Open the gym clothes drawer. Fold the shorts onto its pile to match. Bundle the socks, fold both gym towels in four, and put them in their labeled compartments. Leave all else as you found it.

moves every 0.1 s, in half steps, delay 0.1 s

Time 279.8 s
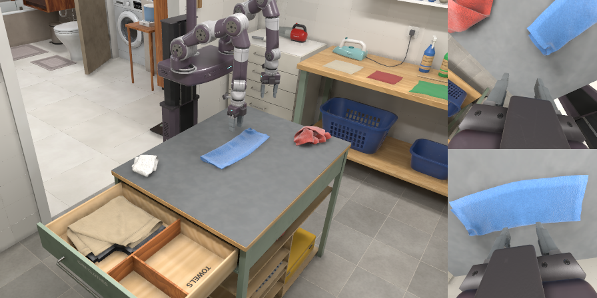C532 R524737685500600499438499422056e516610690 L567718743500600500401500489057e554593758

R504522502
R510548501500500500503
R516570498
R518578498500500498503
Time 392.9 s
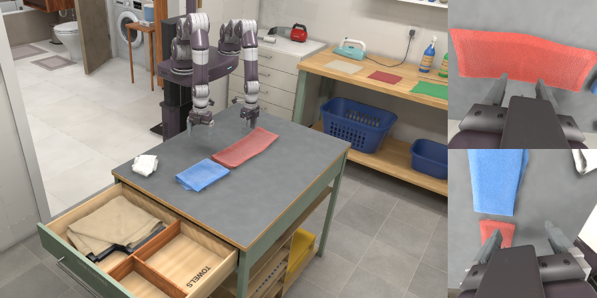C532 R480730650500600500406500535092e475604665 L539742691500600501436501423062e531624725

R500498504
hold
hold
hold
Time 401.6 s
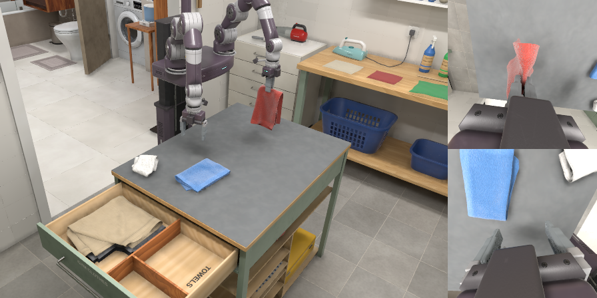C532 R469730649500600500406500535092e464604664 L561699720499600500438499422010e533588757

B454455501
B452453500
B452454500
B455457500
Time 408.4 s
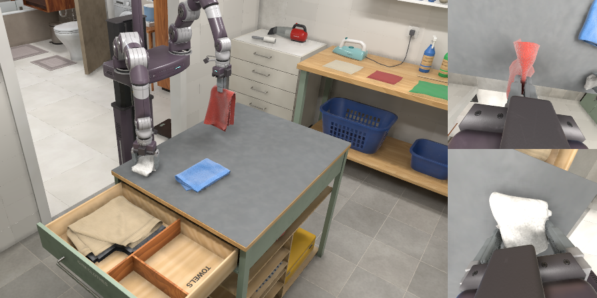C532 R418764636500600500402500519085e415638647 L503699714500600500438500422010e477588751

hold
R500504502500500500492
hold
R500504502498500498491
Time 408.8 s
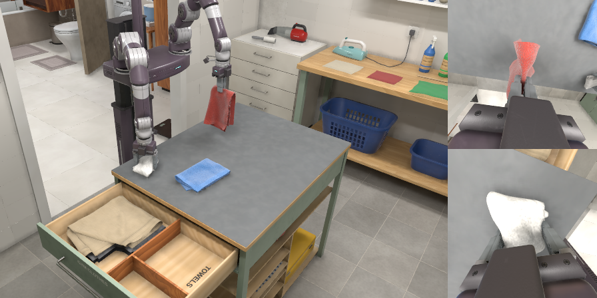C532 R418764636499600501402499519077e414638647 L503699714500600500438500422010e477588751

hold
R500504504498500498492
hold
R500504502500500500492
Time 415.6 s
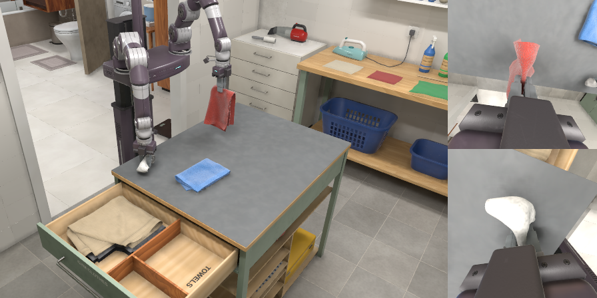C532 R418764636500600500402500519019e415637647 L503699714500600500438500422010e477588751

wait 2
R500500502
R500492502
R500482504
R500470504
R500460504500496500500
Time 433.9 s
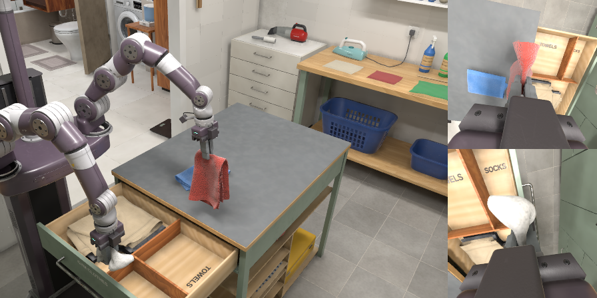C532 R415749480500600500437500422018e384630495 L490699558510599491437500422010e427605581

R498532500e498538500 L498532498e498542500
R498520500e496526500 L496520498e496534500
hold
hold
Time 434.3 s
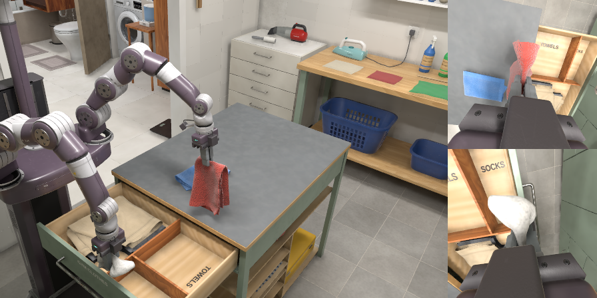C532 R416755480500600500437500422018e383637495 L491705558511599491437500422010e427613582

hold
hold
hold
hold
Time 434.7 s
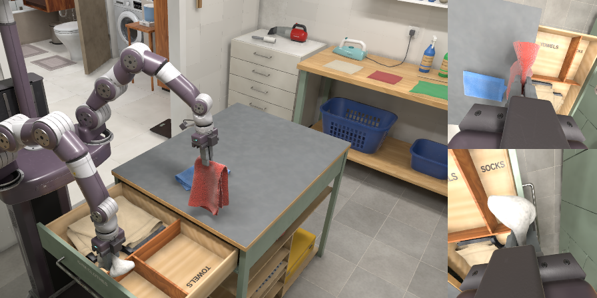C532 R416755480500600500437500422018e383637495 L490705558510599491437500422010e427613582

hold
R507508507
R519516514
R534526521
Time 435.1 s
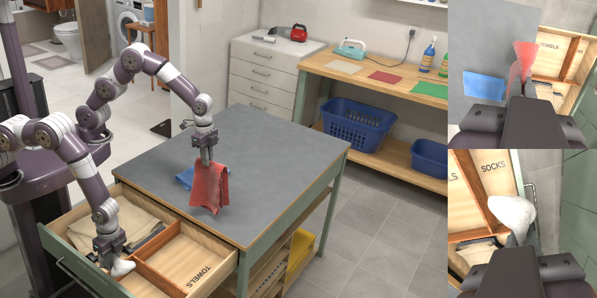C532 R417757481500600500437500422018e384638495 L490705558511599491437500422010e427613582

R545532528500496498500
R547534532
R545532530
R536526525
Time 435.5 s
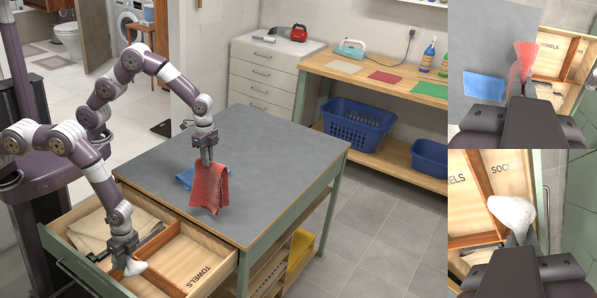C532 R426763486500600500438499421018e389646499 L491705558511599491437500422010e427613582

R524518516
R511510509
R502502502500496500500
hold
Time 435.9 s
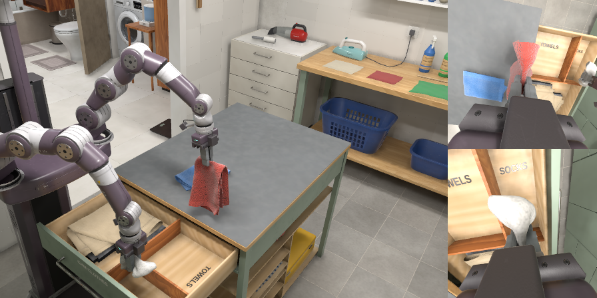C532 R431767489500600500438500421018e392652501 L490705558510599491437500422010e427613582

hold
hold
hold
hold
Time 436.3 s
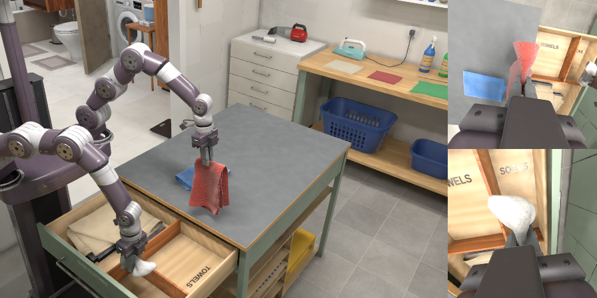C532 R431767489500600500439500421018e393652501 L490705558510599491437500422010e427613582

R496498498
hold
hold
hold
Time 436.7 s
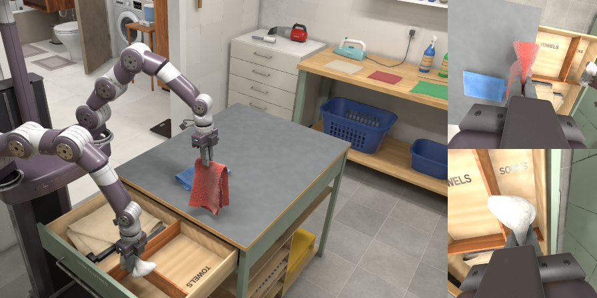C532 R431767489500600500439500421018e392652501 L490705558510599491437500422010e427613582

hold
hold
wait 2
R498514500
R498530500
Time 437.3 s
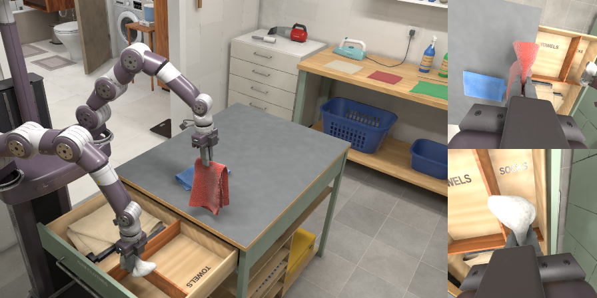C532 R431767489500600500439500421018e393652501 L490705558510599491437500422010e427613582

R498544498
R500552498
R500554498
R500550500
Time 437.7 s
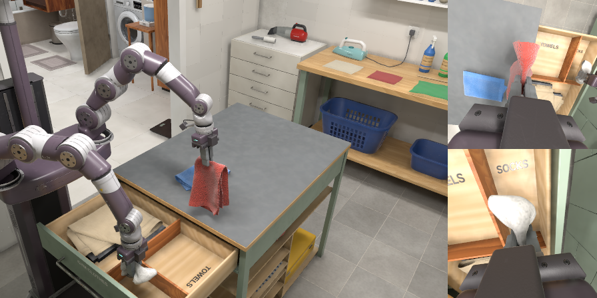C532 R431776489499600500439499421018e394660501 L490705558511599491437500422010e427613582

R498544500
R498538500
R498534500
R498530500
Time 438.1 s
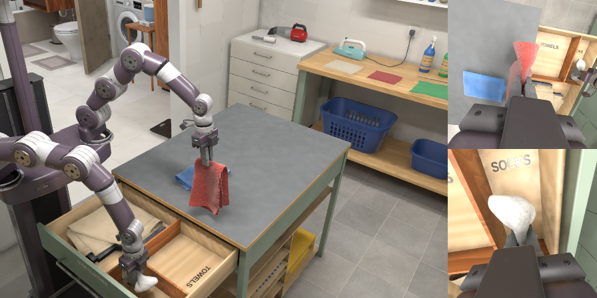C532 R432786489499600500439499421018e396669500 L490705558510599491437500422010e427613582

R498526500
R498524500
R498522500
R498518498
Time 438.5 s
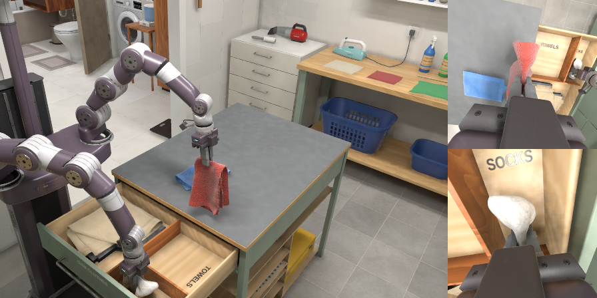C532 R432792489499600500439499421018e396675500 L490705558510599491437500422010e427613582

R498512498
R498504500
R498500500
hold
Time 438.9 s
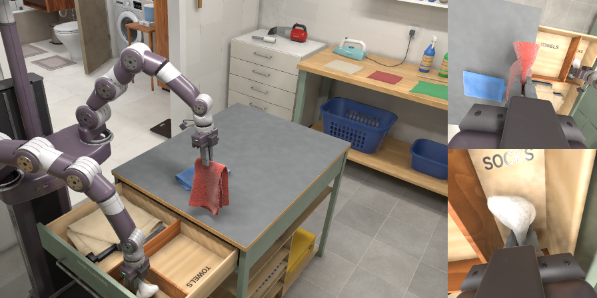C532 R432795489500600500439500421018e396678500 L490705558510599491437500422010e427613582

hold
hold
R498498500500500500510
R498498500500500500508
R498498500500500500510
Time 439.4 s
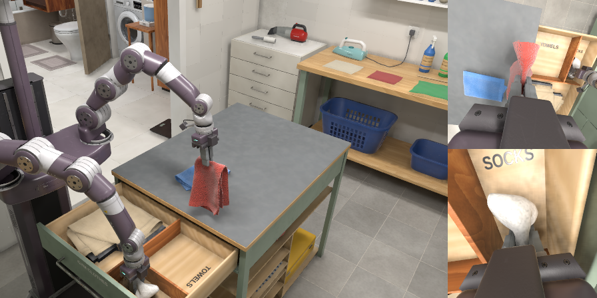C532 R432795489500600500439499421028e396678500 L490705558510599491437500422010e427613582

hold
hold
hold
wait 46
R496498500500500498512
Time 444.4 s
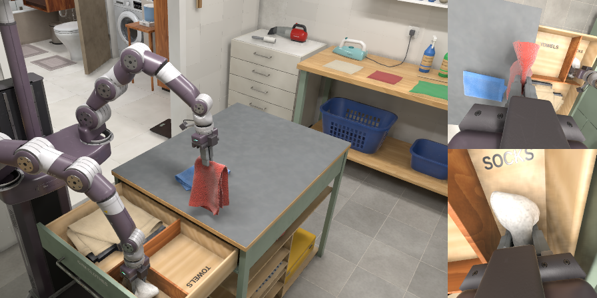C532 R432795489500600500439499421038e396679500 L490705558510599491437500422010e427613582

hold
hold
hold
hold
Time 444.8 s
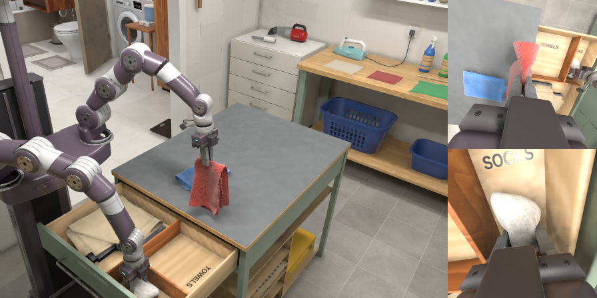C532 R432795489500600499439500421050e396678500 L490705558510599491437500422010e427613582

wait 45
R498498500500500500512
hold
hold
hold
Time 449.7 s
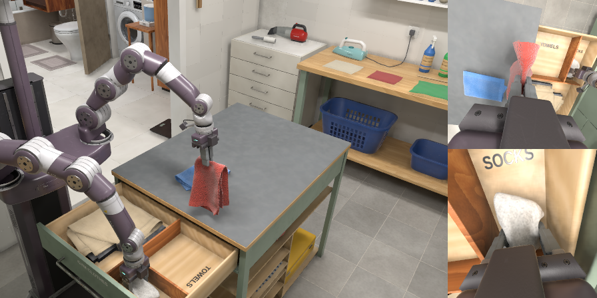C532 R432795489500600499439500421062e396678500 L490705558510599491437500422010e427613582

hold
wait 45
R498498500500500500504
hold
hold
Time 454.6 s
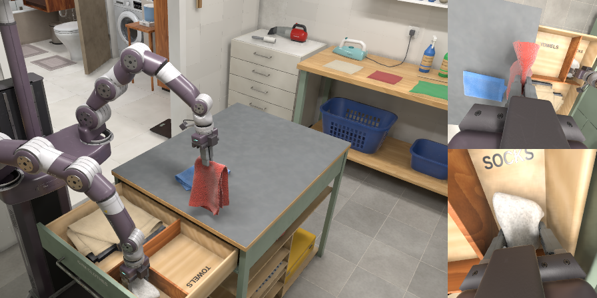C532 R432795489500600499439500421066e396678500 L490705558510599491437500422010e427613582

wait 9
R498494498502500500505
R498490498
R498486500500500500503
R498484500
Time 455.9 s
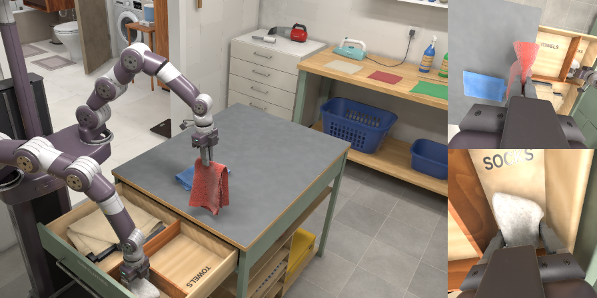C532 R432794489500600500439500421071e396678500 L490705558510599491437500422010e427613582

R498480500
R496480500
R498478500500500500504
R498474500
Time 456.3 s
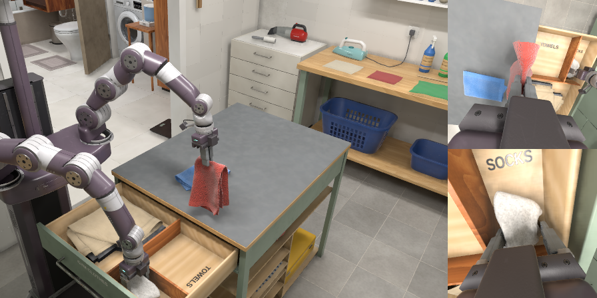C532 R432791489500600500439500421074e396674500 L490705558510599491437500422010e427613582

R496472500
R498468500
R498466500
R498460500
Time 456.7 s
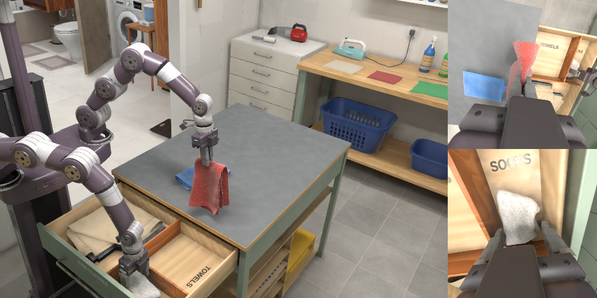C532 R431785489500600500439500421078e395669500 L490705558510599491437500422010e427613582

R496454498
R496444498
R494442499
R494450501
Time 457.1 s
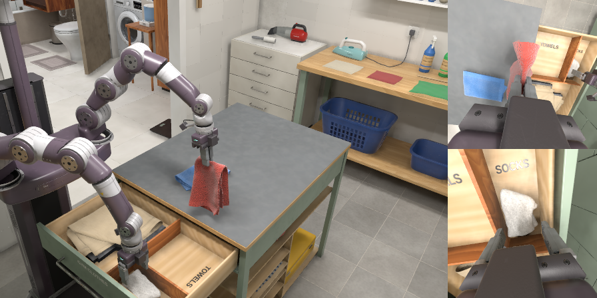C532 R431776489500600500439500421078e394660501 L490705558510599491437500422010e427613582

R494464501
R496480500
R498492500
hold
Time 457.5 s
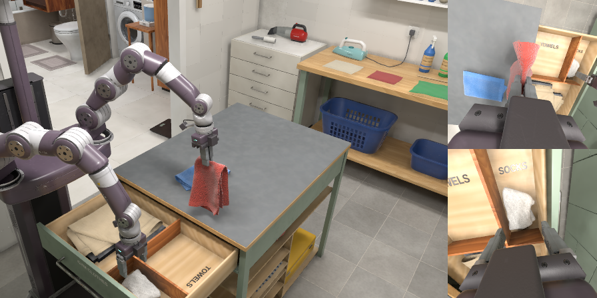C532 R431768489500600500439500421078e393653501 L490705558510599491437500422010e427613582

hold
hold
hold
R489486493 L511498515
R481474486 L527498530
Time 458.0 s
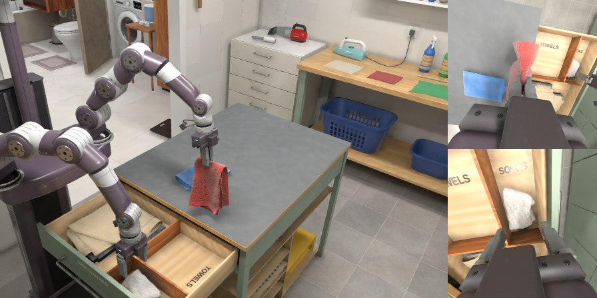C532 R431768489500600500439500421078e393653501 L491705558510599491437500422010e427613582

R472462479500502500500 L540500544502498498500
R465452473 L547502550
R461448470 L547504548504498496500
R459450470 L540506542
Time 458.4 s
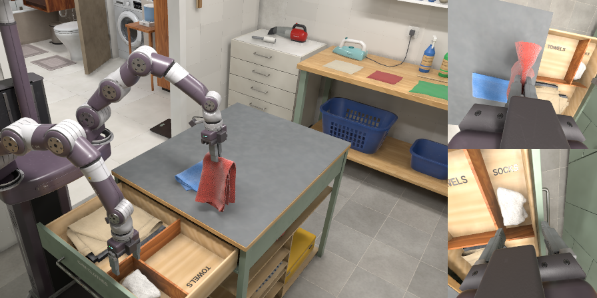C532 R425760484500600500438500421078e389646498 L500706568511599492438500422010e432617585

R457450468500502500500 L533508533
R457452466 L527508526502498498500
R457454468 L516510517504498496500
R455454466 L509512509
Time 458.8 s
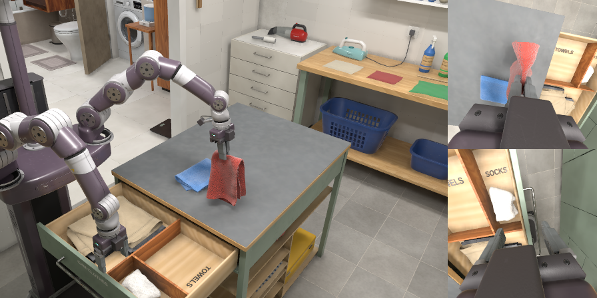C532 R417750477501600500438500422078e382635495 L507709574512599493439502421010e437621588

R450452463 L500514502506498497500
R446450459 L493516495506498497500
R444450457 L489522489508500497500
R448454459 L485524485508500497500
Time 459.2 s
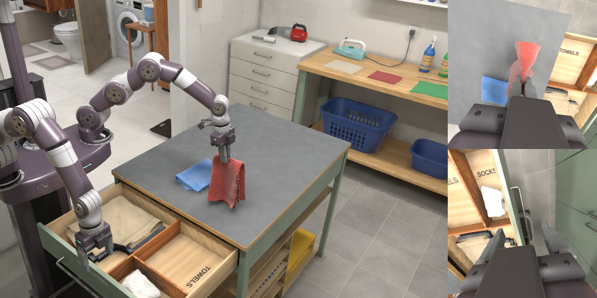C532 R407740469501600500438500422078e373626491 L507712574514599497439506421010e438623587

R459464468 L482528482508500497500
R472476477 L482528478508498497500
R485488487 L477526474510498495500
L475526470512500495500
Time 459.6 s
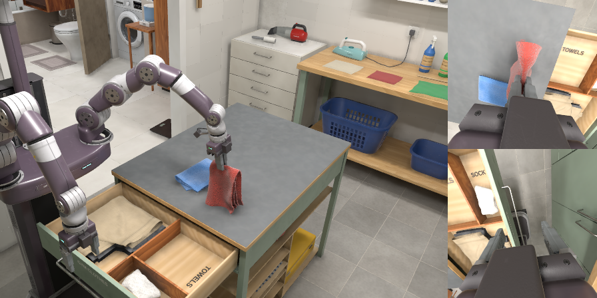C532 R399733463501600500438500422078e365621489 L504719570515599503440511421010e439624583

L469526465513500493500
L466526459513498493500
L464528459514498495500
L464530461514500495500
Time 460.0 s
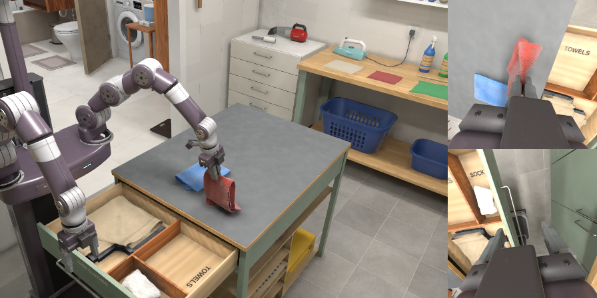C532 R399733463500600500438500422078e365620489 L498725562519597512442522422010e436625576

L466534461512500495500
L468536461510500495500
L466538463510500497500
L467538465510500497500
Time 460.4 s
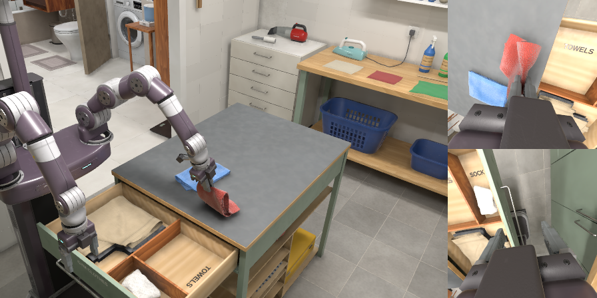C532 R399733463500600500438500422078e365620489 L491733554522595520442530424010e435628567

L469538467510498497500
L471540467508500497500
L473542468508500497500
L473544470506500497500
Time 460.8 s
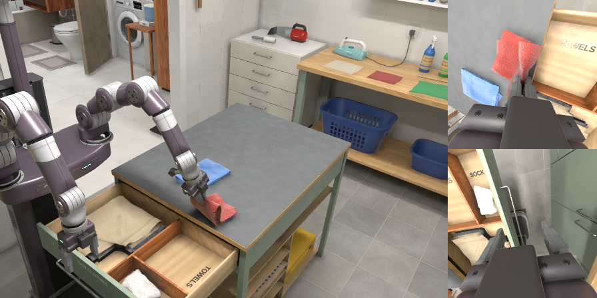C532 R399733463500600500438500422078e365620489 L485741547524593527443536426010e434634559

L475542470506500497500
L475540470506500497500
L475538470
L473536472502500500500
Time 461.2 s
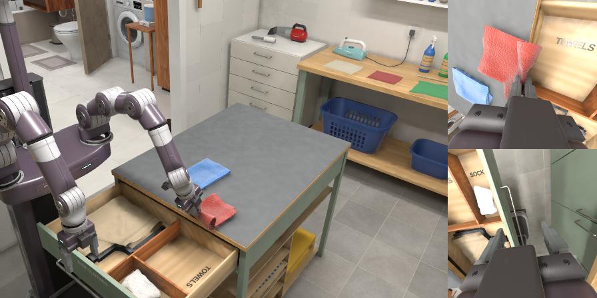C532 R399733463500600500438500422078e365620489 L480751541525592531444540427010e434642551

L473532472
R498498502 L475528472
L480522478
L485516485
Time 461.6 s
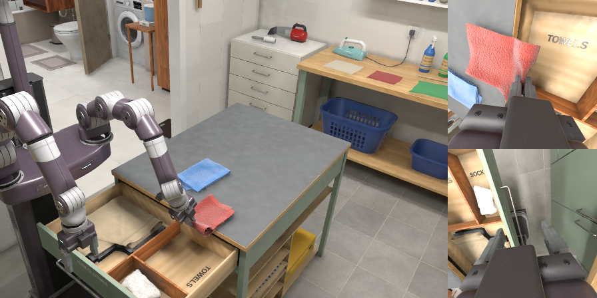C532 R399733463500600500438500422078e365620489 L475757534525591532444541428010e432648545

L493506493
hold
hold
L498498502
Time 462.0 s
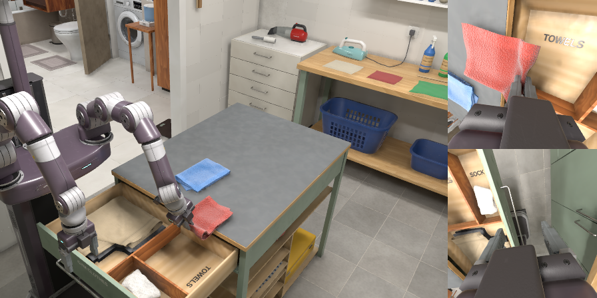C532 R399733463500600500438500422078e365620489 L474759533525592532444540428010e431650544

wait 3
R500498502
hold
hold
R498498502
hold
L496502496
L489508489
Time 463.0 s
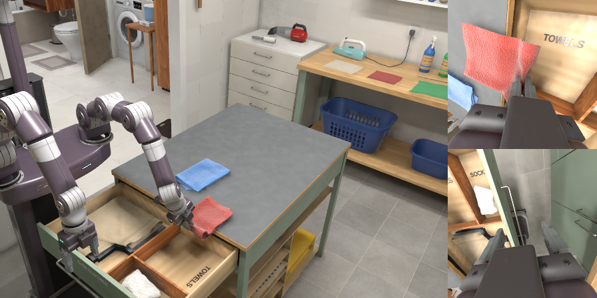C532 R399733463500600500438500422078e365620489 L474759533525592532444540428010e431650544

L482516482498500502500
L475524474496500502500
L473530470494502503500
L473532470494502505500
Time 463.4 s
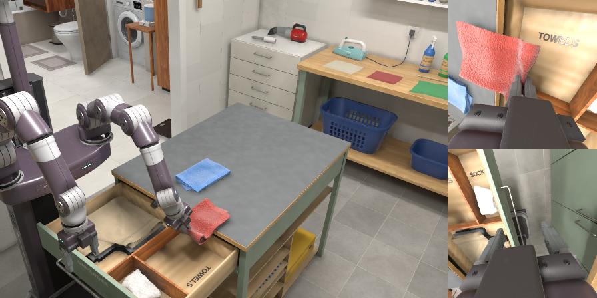C532 R399733463500600500438500422078e365620489 L471763529524592531444539427010e430653541

L475532470492500505500
L475532472491500507500
L475532474489500507500
L477534474489500509500
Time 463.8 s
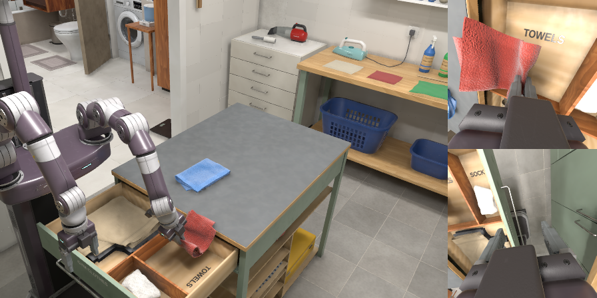C532 R399733463500600500438500422078e365620489 L466770523520594527442533426010e428658538

L478536476489500509500
L480536476487500509500
L480534478487500509500
L480532478487500509500
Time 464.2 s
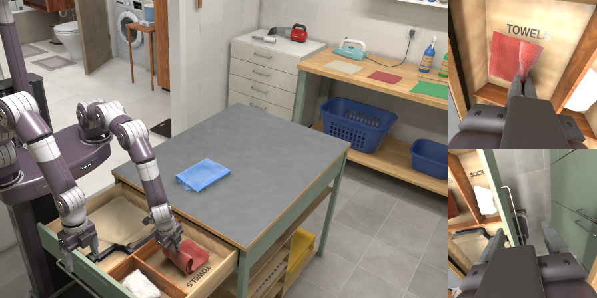C532 R399733463500600500438500422078e365620489 L462778517514597519441524423010e428664536

L480532482489502507500
L482532482489502507500
L484530481489500507500
L484528483491500507500
